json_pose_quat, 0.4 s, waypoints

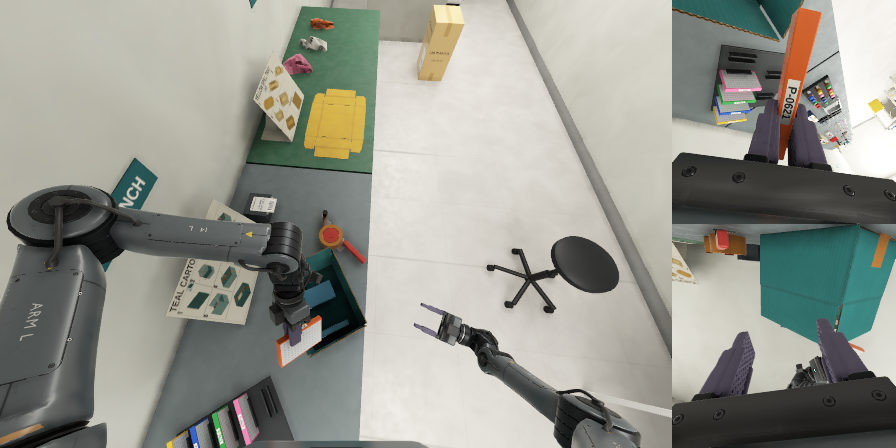R 279 -305 130, 41 91 -7, -89 38 -25, 64. L 216 109 369, -64 3 -77, -60 -65 48, 15. Base. Head 0 64. Camera 222 0 1004, 44 0 -90, 0 -100 0
{"right": {"position": [0.279, -0.305, 0.130], "rotation": [0.617, -0.471, 0.558, 0.293], "gripper": 0.064}, "left": {"position": [0.216, 0.109, 0.369], "rotation": [0.133, 0.850, -0.400, -0.315], "gripper": 0.015}, "base": [0.000, 0.000, 0.000], "head": [-0.001, 1.120]}

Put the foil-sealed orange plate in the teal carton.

{"left": {"position": [0.319, 0.088, 0.355], "rotation": [0.080, 0.824, -0.540, -0.151], "gripper": 0.013}}
